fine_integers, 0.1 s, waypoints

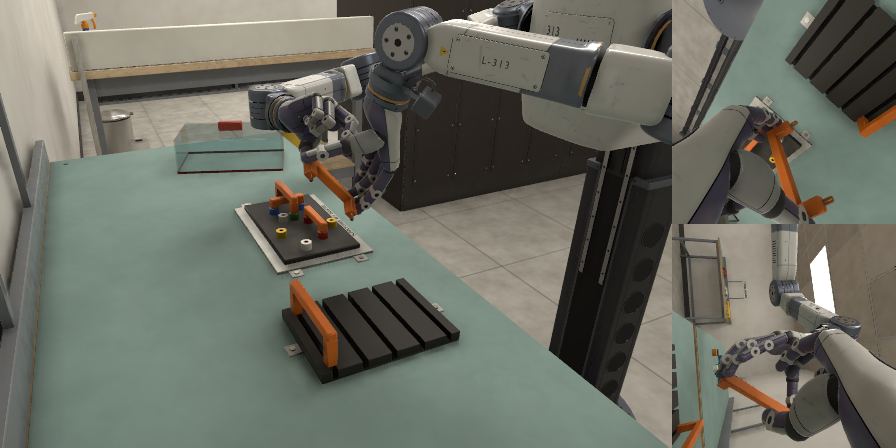R 623 40 202, 29 88 -37, -71 46 53, 44, tips 15 17 124, 23 76 126, 6 76 125, -10 40 66, -22 39 60. L 638 100 183, 74 -31 -59, 65 11 75, 96, tips 14 14 122, 22 -110 122, 4 -110 123, -12 -106 122, -28 -104 103. Base. Camera 913 757 470, -35 -83 -44, -92 39 -1
62346,3955,20216,-6831,20504,11743,4410,1548,1687,12448,2333,7611,12554,599,7582,12477,-992,4024,6590,-2166,3868,5986,63838,9963,18302,16159,15562,4452,9600,1402,1436,12217,2157,-11006,12172,425,-11049,12341,-1226,-10561,12153,-2829,-10371,10257,0,0,0

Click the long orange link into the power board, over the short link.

62307,3975,20301,-6891,20353,11654,4399,1553,1696,12449,2360,7583,12465,596,7587,12473,-997,4074,6565,-2144,3865,5993,63796,9999,18374,16051,15668,4505,9444,1502,-1064,12717,2093,-9051,12649,380,-10126,12402,-1230,-10542,12158,-2760,-10456,10256,-9,-129,126
